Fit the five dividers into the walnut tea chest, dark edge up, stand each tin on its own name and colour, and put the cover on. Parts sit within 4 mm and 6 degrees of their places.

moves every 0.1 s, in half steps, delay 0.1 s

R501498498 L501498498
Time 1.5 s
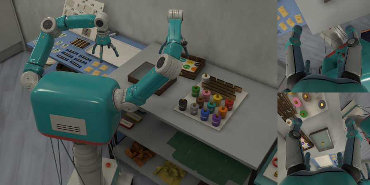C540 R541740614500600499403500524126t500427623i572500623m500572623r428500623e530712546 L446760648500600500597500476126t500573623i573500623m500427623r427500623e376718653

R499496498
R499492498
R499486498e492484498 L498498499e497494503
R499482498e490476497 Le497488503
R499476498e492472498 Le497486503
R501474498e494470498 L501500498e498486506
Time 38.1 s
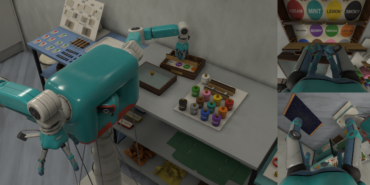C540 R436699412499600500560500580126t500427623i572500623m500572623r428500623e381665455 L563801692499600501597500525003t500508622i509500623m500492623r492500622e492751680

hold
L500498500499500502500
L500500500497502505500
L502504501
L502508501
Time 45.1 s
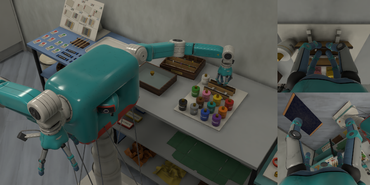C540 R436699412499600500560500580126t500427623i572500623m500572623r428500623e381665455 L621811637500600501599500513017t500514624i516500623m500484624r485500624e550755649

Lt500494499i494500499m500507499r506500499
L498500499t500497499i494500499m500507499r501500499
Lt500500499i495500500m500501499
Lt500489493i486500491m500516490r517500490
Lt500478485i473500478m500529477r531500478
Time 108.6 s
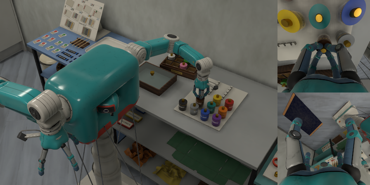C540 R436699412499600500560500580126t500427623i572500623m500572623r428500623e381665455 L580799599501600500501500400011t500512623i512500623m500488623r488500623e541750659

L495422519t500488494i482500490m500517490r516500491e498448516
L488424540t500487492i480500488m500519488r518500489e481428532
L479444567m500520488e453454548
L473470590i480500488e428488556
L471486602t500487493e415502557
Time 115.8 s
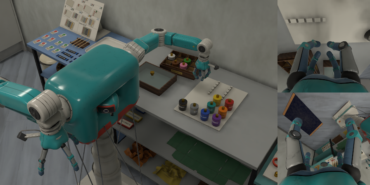C540 R436699412499600500560500580126t500427623i572500623m500572623r428500623e381665455 L589797629500600501510501401029t500521623i521500624m500479623r480500623e529749669

L553496408500496500500e577506441
L549496416e567510441
L540498426498498499500e556516444
L533500438498498499500e544518449
L528500449
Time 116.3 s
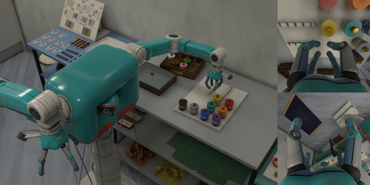C540 R436699412499600500560500580126t500427623i572500623m500572623r428500623e381665455 L602797608499600501513501401029t500521623i521500624m500479623r480500623e547752654

L522500462499498498500
L515502473
L508500486
L501498496500500500500
hold
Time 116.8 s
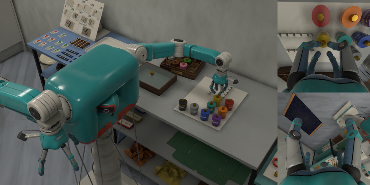C540 R436699412499600500560500580126t500427623i572500623m500572623r428500623e381665455 L605797602500600501514501401029t500521623i521500624m500479623r480500623e551753648

hold
hold
L500510500
L501524502
L499530502
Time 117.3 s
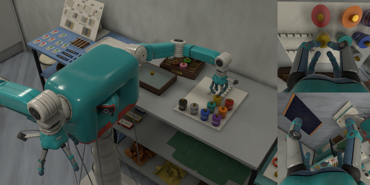C540 R436699412499600500560500580126t500427623i572500623m500572623r428500623e381665455 L605800602500600501514501401029t500521623i521500624m500479623r480500623e550754648

L499526502t500496500i494500499m500505500r504500500
L499520502t500495500m500506500
L499514502t500495500i494500500m500506500r504500500
Lt500495500i495500500m500506499r505500500
L498500499t500495500i495500500m500506499
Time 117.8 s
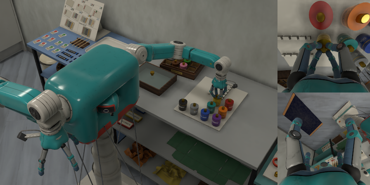C540 R436699412499600500560500580126t500427623i572500623m500572623r428500623e381665455 L605805603500600501514501401016t500515623i515500624m500485623r484500623e550756648

Li494500500m500506500r505500500
L500498500t500501500i500500499m500501500r505500500
Lt500497498i497500498m500503498r502500499
Lt500491496i489500494m500510494r508500495
L500496500t500488494i483500491m500515492r513500492
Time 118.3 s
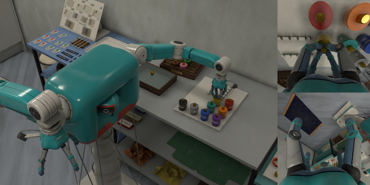C540 R436699412499600500560500580126t500427623i572500623m500572623r428500623e381665455 L605805602500600501514501401012t500513623i513500623m500488623r487500623e550756648

L498482499
L498464501i485500492r513500493
L499446502
L499432504i484500492m500515492r514500493e510454509
L495422519t500488493i483500490m500517490r516500491e502436523
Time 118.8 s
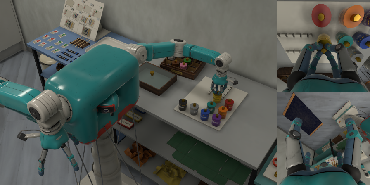C540 R436699412499600500560500580126t500427623i572500623m500572623r428500623e381665455 L605795603500600501514501401011t500513623i512500623m500488623r488500623e551750649

L489424543t500486493i481500489m500518489r517500490e488422538
L481446572t500486492i480500488m500519488r518500489e465426555
L478468593e449438561
L475484603e444462556
L475490603e439484552
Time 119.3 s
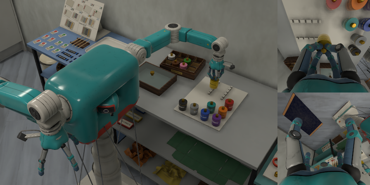C540 R436698412499600500560500580126t500427623i572500623m500572623r428500623e381665455 L601783622500600501514500401010t500512623i512500623m500489623r488500622e541734663

L475496605e438510546
L474500607
L476498607
L476500607
L477498606501500498500
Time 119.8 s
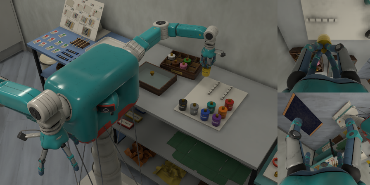C540 R436699412499600500560500580126t500427623i572500623m500572623r428500623e381664455 L594783650500600500514500401010t500512623i512500623m500489623r488500622e525737673

L475498605
L475498605
L475498603
L475500603
L475500603
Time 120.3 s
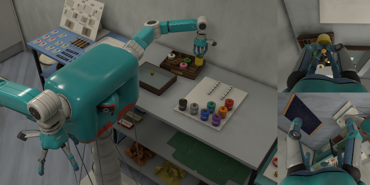C540 R436699412499600500560500580126t500427623i572500623m500572623r428500623e381664455 L587783678501600500514500401010t500512623i512500623m500489623r488500622e515739678

L478502602
L479506598e491500504
L480510586502500499500e495504503
L483516572
L489524551
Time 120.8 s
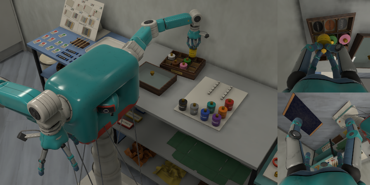C540 R436698412499600500560500580126t500427623i572500623m500572623r428500623e381665455 L581786702501600501514501401010t500512623i512500623m500489623r488500622e512739678

L494534531
L496532514500500500500
L499526504
L500512500
L501502498
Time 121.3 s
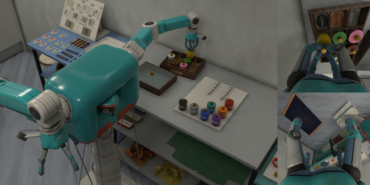C540 R436699412499600500560500580126t500427623i572500623m500572623r428500623e381665455 L580793707501600501514501401010t500512623i512500623m500489623r488500622e513741678

hold
hold
hold
L499498502
L501500502499500498500
L502504501497500497500
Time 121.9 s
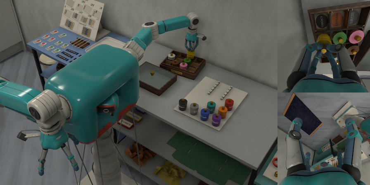C540 R436699412499600500560500580126t500427623i572500623m500572623r428500623e381665455 L580793707502600501514501401010t500512623i512500623m500489623r488500622e513742678

L500508500
L500510500
L500510500m501519489
L498510499
L498508501
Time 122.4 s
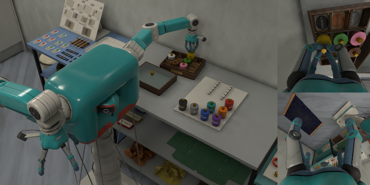C540 R436699412499600500560500580126t500427623i572500623m500572623r428500623e381665455 L580796707502600500514499401010t500512623i512500623m500488623r488500622e513743678

L500508500
L500510500
L500510500
L500508500
L500508500
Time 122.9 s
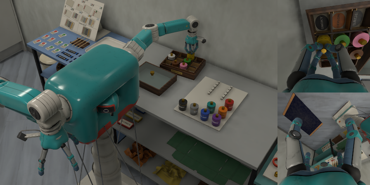C540 R436699412499600500560500580126t500427623i572500623m500572623r428500623e381665455 L580800707502600500514499401010t500512623i512500623m500488623r488500622e513745677

L500510500
L500510500
L500508500m501519489
L500508500m501519489
L500508500m501519489
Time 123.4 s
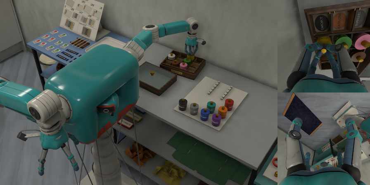C540 R436699412499600500560500580126t500427623i572500623m500572623r428500623e381665455 L580803707502600500514499401010t500512623i512500623m500488623r488500622e513746677

L498508499m501519489
L498506499m501519489
Li480501488m501519489
L499498502i480501488m501519489r518501490
Li480501488m501519489r518501490
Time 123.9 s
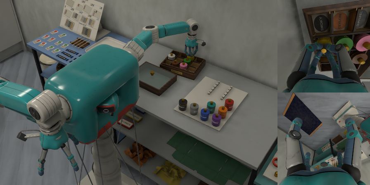C540 R436699412499600500560500580126t500427623i572500623m500572623r428500623e381665455 L580804707502600500514499401010t500512623i512500623m500489623r488500622e513747677

Lt500488494i484501491m501515492r514501492
Lt500496498i493500497m501506497r506500497
Lt500501500i501500500m500499500r499500500
L500496500t500502500i502500500m500498500r498500500
L500494500t500503500i503500500m500497500r497500500
L499486498t500504500i504500500m500496500r496500500
L498478493t500506500i507500500m500494500r494500500
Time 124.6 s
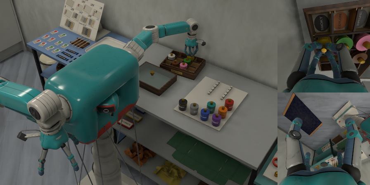C540 R436699412499600500560500580126t500427623i572500623m500572623r428500623e381665455 L580803707502600500514499401018t500516624i515500624m500485623r484500623e513746677

L494474482
L490474466m500496500e475502508
L487478447
L483484430
L479488414499502502500
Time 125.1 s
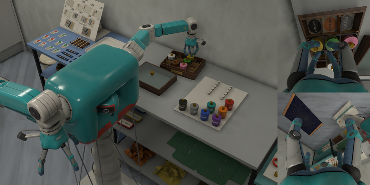C540 R436699412499600500560500580126t500427623i572500623m500572623r428500623e381665455 L578797695503600500514499401028t500521624i521500624m500480623r480500623e506746679

L475490405
L475494396
L474498392499500502500e482518499
L474498392501502502500e490518497
L476498393
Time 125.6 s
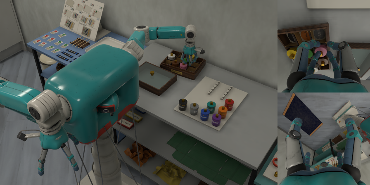C540 R436699412499600500560500580126t500427623i572500623m500572623r428500623e381665455 L571797667501600501512500401028t500521624i521500624m500479623r479500623e500749680

L474498392
L474498392
L474496392499502502500
L474498392
L474498392
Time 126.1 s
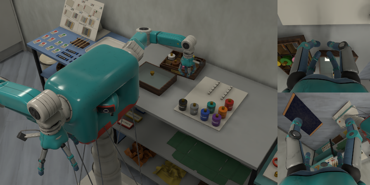C540 R436699412499600500560500580126t500427623i572500623m500572623r428500623e381665455 L565797638501600501511501401028t500521624i521500624m500479623r479500623e505751678

L476498393e555494485
L476496395500502500500e569474483
L475498396e577472474
L479498406
L480498416498500501500
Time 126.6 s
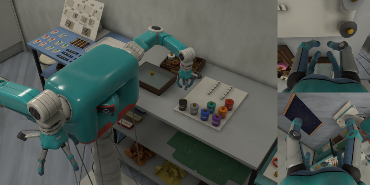C540 R436699412499600500560500580126t500427623i572500623m500572623r428500623e381665455 L559797610501600502510501401028t500521624i521500624m500479623r479500623e523746673

L483500430
L486500443
L490500458
L493500471
L496500484
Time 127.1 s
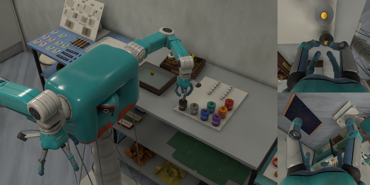C540 R436699412499600500560500580126t500427623i572500623m500572623r428500623e381665455 L556797596500600501510501401028t500521624i521500624m500479623r479500623e536746665

hold
hold
hold
hold
L501512498
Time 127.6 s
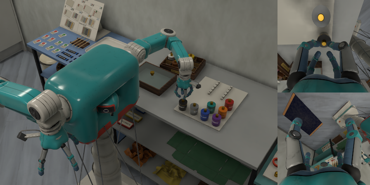C540 R436699412499600500560500580126t500427623i572500623m500572623r428500623e381665455 L556797595500600500510500401028t500521624i521500624m500479623r479500623e536746665

L499524498499500502500
L501528498
L500526500t500495499i495500499m500504500r503500500
L498522499t500494499i494500499m500505500r504500500
L498514499t500494500i494500500m500505500r504500500
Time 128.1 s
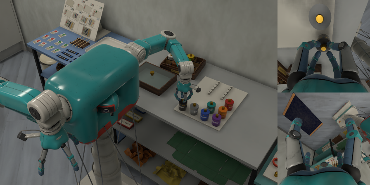C540 R436699412499600500560500580126t500427623i572500623m500572623r428500623e381665455 L556804595499600500510500401024t500518623i519500623m500481623r481500623e536749664

L500506500t500496500i495500500m500505500r504500500
Lt500496500i495500500m500505500r504500500
Lt500495500i495500500m500505500r504500500
Lt500501500i500500499m500501500r505500500
Lt500501499i500500499r505500500
Lt500496498i495500498m500505498r503500499
